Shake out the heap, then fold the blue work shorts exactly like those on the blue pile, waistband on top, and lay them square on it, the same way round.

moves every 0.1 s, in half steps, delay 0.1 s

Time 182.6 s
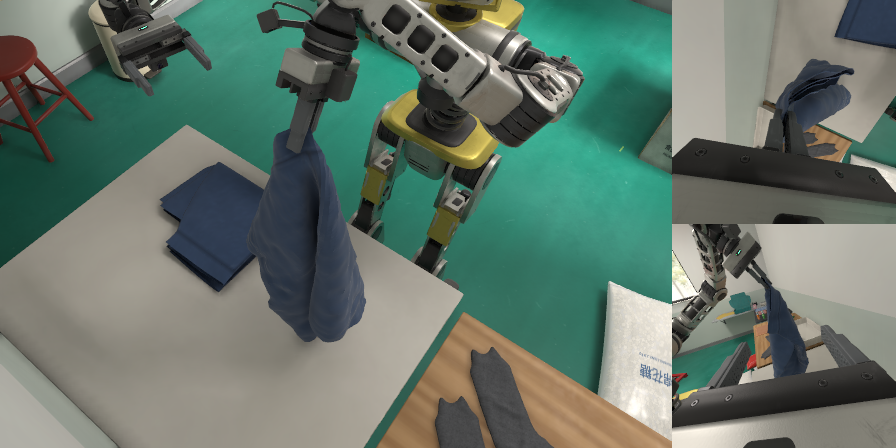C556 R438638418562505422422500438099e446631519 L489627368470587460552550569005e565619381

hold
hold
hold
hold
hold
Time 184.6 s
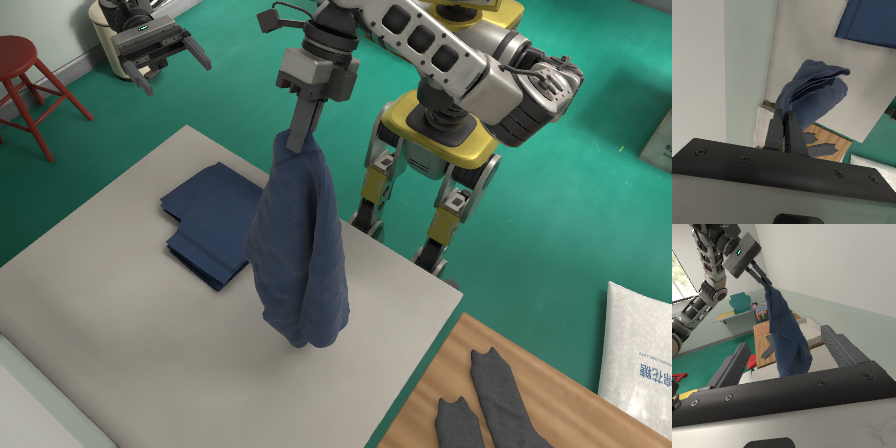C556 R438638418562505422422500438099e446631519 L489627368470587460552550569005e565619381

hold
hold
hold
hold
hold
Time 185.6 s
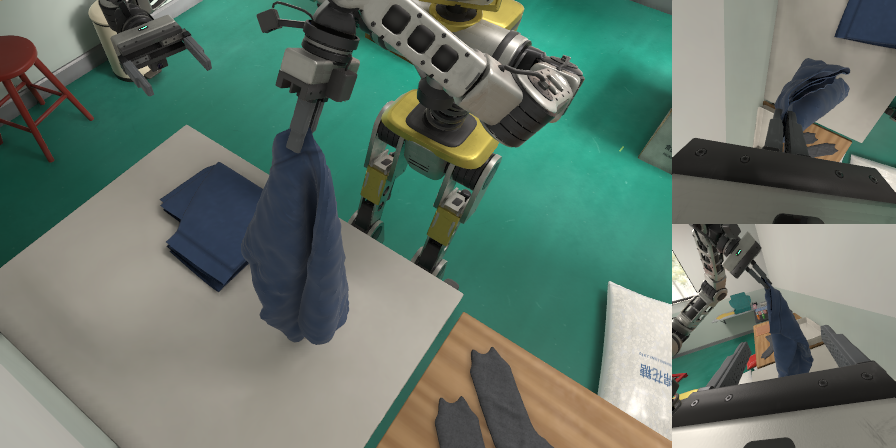C556 R438638418562505422422500438099e446631519 L489627368470587460552550569005e565619381

hold
hold
hold
hold
hold
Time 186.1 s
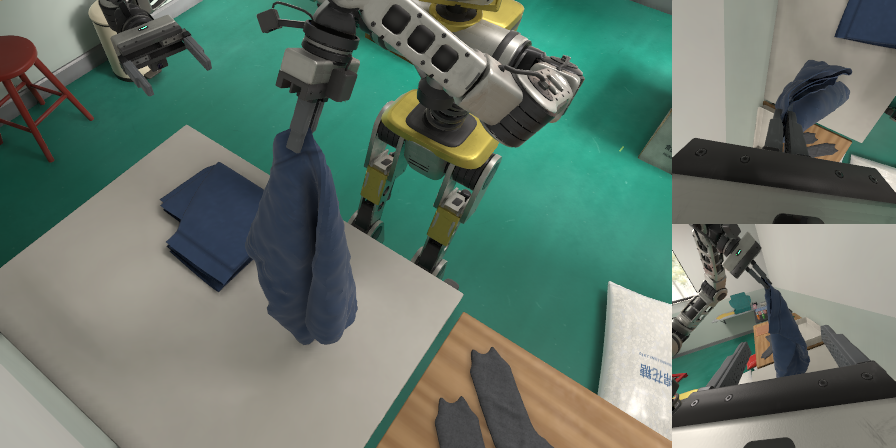C556 R438638418562505422422500438099e446631519 L489627368470587460552550569005e565619381

hold
hold
hold
hold
hold
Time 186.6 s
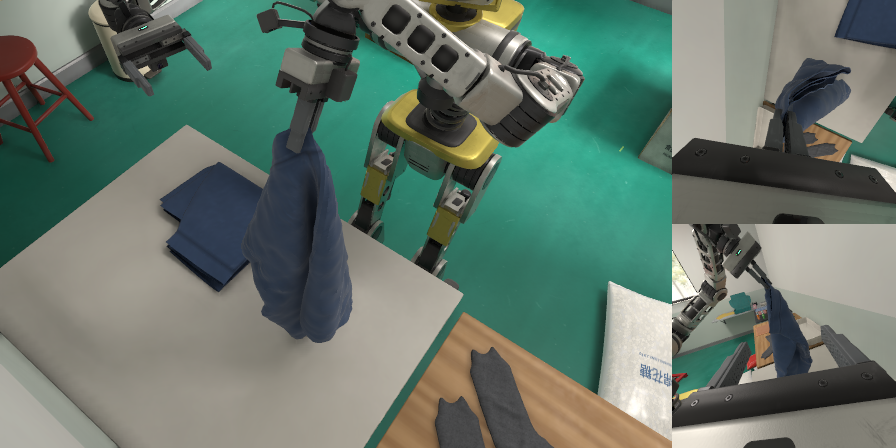C556 R438638418562505422422500438099e446631519 L489627368470587460552550569005e565619381

hold
hold
hold
hold
hold
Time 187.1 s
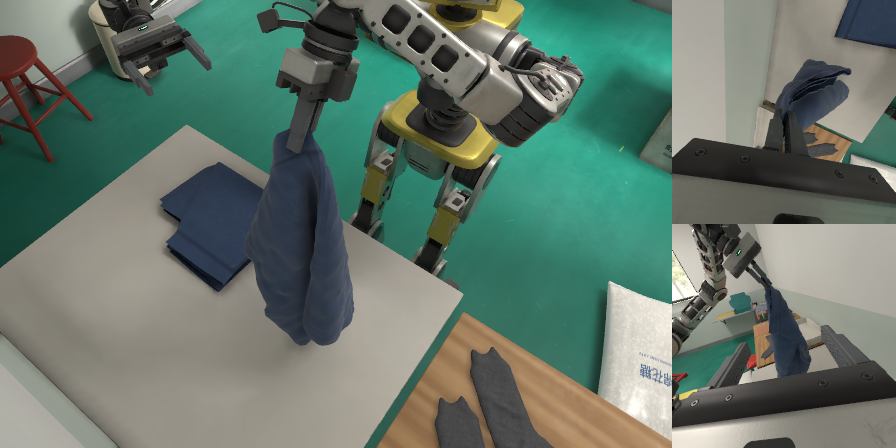C556 R438638418562505422422500438099e446631519 L489627368470587460552550569005e565619381

hold
hold
hold
hold
hold
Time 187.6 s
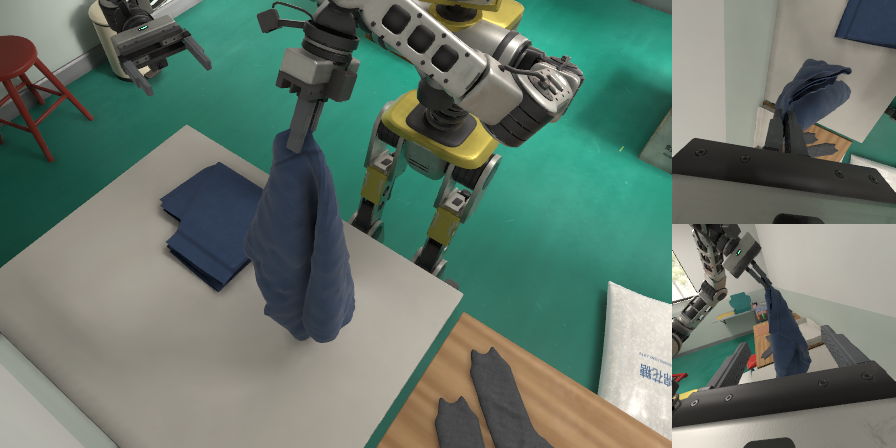C556 R438638418562505422422500438099e446631519 L489627368470587460552550569005e565619381

hold
hold
hold
hold
hold
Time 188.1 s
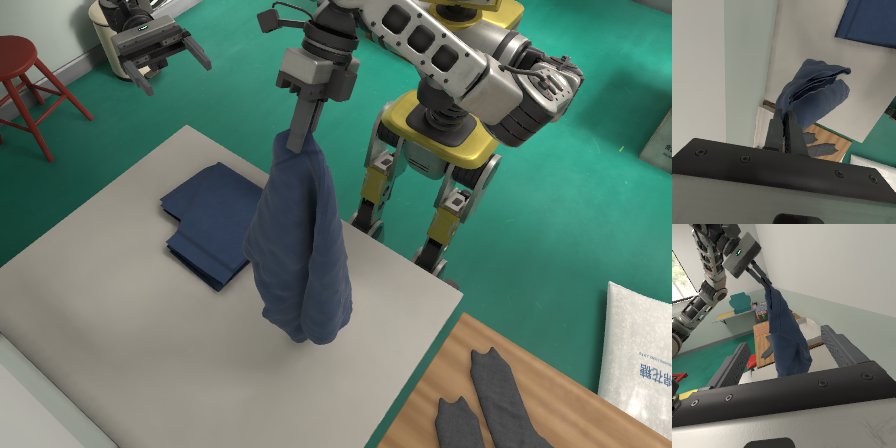C556 R438638418562505422422500438099e446631519 L489627368470587460552550569005e565619381

hold
hold
hold
hold
hold
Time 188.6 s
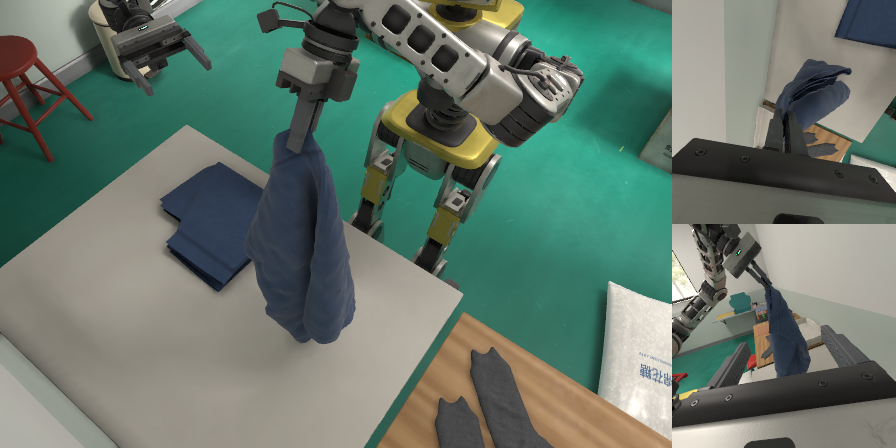C556 R438638418562505422422500438099e446631519 L489627368470587460552550569005e565619381

hold
hold
hold
hold
hold
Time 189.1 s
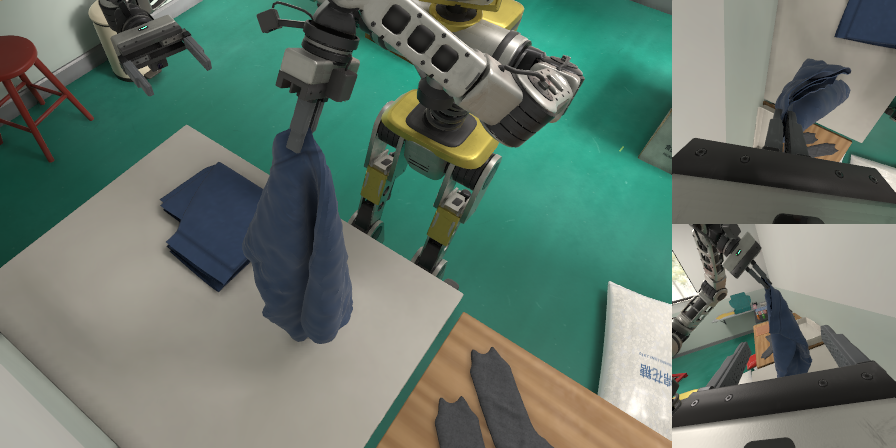C556 R438638418562505422422500438099e446631519 L489627368470587460552550569005e565619381

hold
hold
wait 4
R500502502
R496504504502504502500
R491508509502508502500
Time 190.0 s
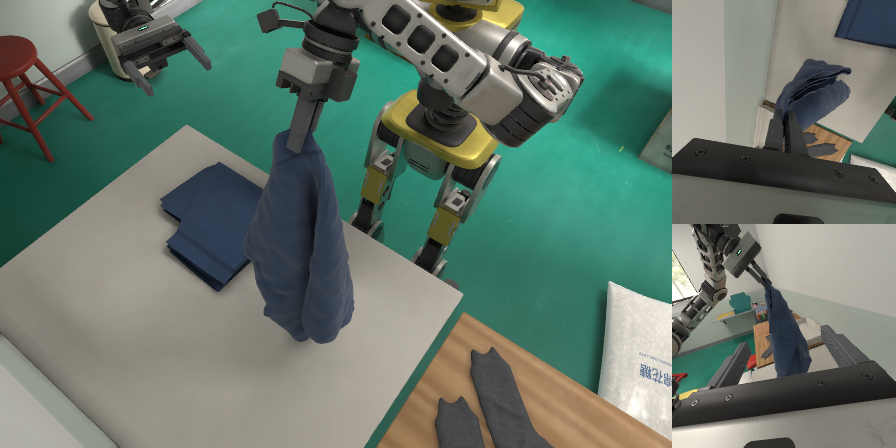C556 R438639418562506422421500438099e446631520 L489627368470587460552550569005e565619381

R489512513504512502500e506502524
R487520517504514502500e510500531
R487524519504516504500e510508537
R485528521504520504500e511514543
R487532521504520502500e513516543
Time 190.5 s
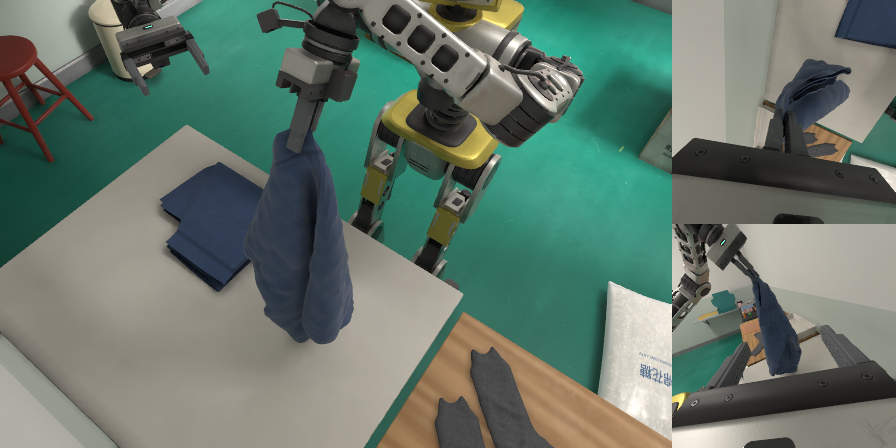C556 R434644422550510414414499449099e448632527 L489627368470587460552550569005e565619381

R491536517502520502500e513524543
R497538514502520502500e513530543
R505538510500518500500e512538539
R516538503498516500500e510542533
R524536494496514500500
